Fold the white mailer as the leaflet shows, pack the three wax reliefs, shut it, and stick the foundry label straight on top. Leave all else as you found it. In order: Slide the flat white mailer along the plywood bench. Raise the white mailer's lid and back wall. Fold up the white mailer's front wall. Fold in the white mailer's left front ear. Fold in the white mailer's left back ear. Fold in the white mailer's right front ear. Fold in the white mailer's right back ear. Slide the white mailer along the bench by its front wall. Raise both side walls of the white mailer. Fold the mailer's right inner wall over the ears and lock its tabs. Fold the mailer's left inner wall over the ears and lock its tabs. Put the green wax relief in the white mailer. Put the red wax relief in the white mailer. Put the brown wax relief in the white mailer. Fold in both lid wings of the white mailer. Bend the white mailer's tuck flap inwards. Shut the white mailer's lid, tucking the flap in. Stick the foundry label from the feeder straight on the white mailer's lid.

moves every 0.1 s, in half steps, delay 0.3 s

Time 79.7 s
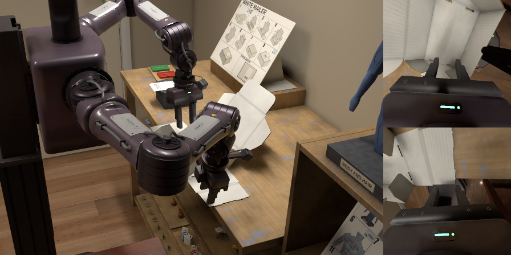C529 R513701519490595529534531411040e488621434 L498684594505599486422495437040e450601658

L438540593486414514500e392550549
L429560581483418513500
R497498501 L420576570479420512500
L421582557477428511500
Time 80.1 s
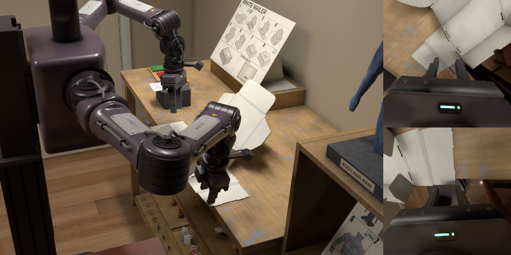C529 R513701519489595529534531411040e488621434 L488684616506598482475484404040e428603670

L448554533487456506500
L481518510
L500500500500498500500
hold
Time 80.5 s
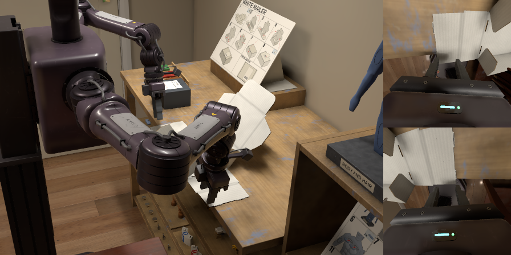C529 R513701519490595529534531411040e488621434 L472701630510595471532469410040e399617676

hold
hold
R496498499
R496498499 L498498499
